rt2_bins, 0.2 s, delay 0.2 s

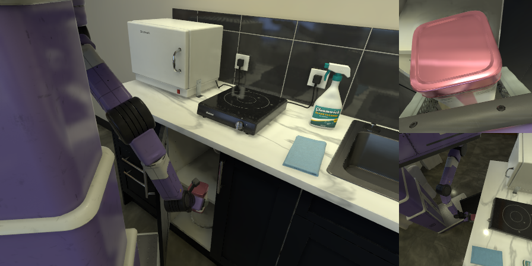R 212 -440 599, 65 -37 -67, -50 -87 -1, 73. Camera -555 -326 1398, 85 -12 -51, -12 -99 4

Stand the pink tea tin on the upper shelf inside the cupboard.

0 158 123 126 128 128 141 108
